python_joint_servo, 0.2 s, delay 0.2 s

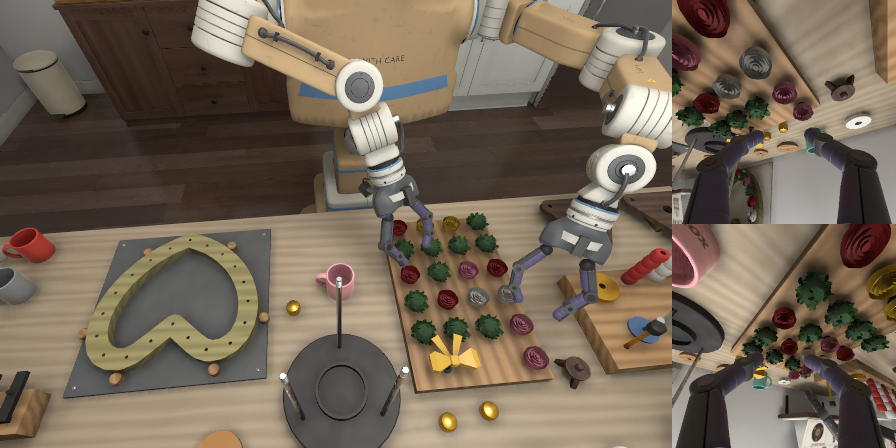R joints 117 2 -116 90 -45 -4 56, 509 12 123, 46 32 -83, -57 82 0, 47, tips 0 -32 146, 0 31 147. L joints 97 25 -88 58 -61 1 0, 633 194 122, 46 -32 -83, 56 83 0, 46, tips 0 32 146, 0 -31 147. Torso joints 405. Base. Camera 851 -159 655, -62 5 -79, 9 100 -1
right.servo_j([2.042, 0.034, -2.019, 1.573, -0.791, -0.076, 0.986])
right.gripper.move(0.047)
right.move_thumb(0.000, -0.032, 0.146)
right.move_index(0.000, 0.031, 0.147)
left.servo_j([1.699, 0.428, -1.538, 1.018, -1.066, 0.025, 0.006])
left.gripper.move(0.046)
left.move_thumb(0.000, 0.032, 0.146)
left.move_index(0.000, -0.031, 0.147)
torso.move(0.405)
base.move(0.000, 0.000, 0.000)

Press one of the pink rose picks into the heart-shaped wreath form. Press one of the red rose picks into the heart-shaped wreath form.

right.servo_j([2.025, 0.030, -2.027, 1.566, -0.783, -0.089, 0.980])
right.move_thumb(0.000, -0.033, 0.146)
right.move_index(0.000, 0.032, 0.147)
left.servo_j([1.684, 0.429, -1.541, 1.017, -1.051, 0.020, 0.000])
left.gripper.move(0.047)
